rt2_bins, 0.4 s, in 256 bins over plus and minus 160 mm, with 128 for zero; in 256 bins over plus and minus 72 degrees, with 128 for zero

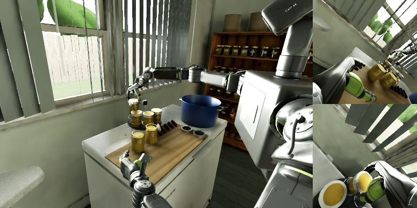R 665 -465 158, -2 -3 -100, 97 -26 -1, 65, tips 16 8 125, 23 87 125, 6 88 125, -10 43 56, -22 42 51. L 490 -11 71, -10 -97 -21, -99 11 0, 91, tips 15 6 124, 21 -100 126, 4 -100 125, -13 -100 122, -28 -100 105. Base. Camera 309 562 527, 18 -92 -34, -98 -20 4

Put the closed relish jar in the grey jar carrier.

0 128 128 94 128 128 128 123 128 121 130 128 131 128 128 131 129 128 128 128 128 128 128 128 128 128 128 128 128 13 128 128 128 128 128 128 128 128 128 128 128 128 128 128 128 128 128 128
